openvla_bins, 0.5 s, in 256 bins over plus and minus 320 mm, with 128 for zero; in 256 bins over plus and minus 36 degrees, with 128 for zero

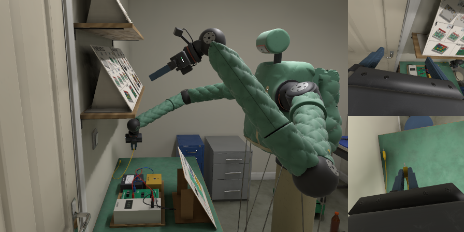R -283 226 1939, -8 79 61, 99 -3 17, 12. L -56 -140 932, -85 45 26, 15 -26 95, 110. Base. Camera 793, 0 -98 -22

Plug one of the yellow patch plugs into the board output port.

150 133 80 68 149 126 1 128 128 128 128 128 128 255 128 128 128
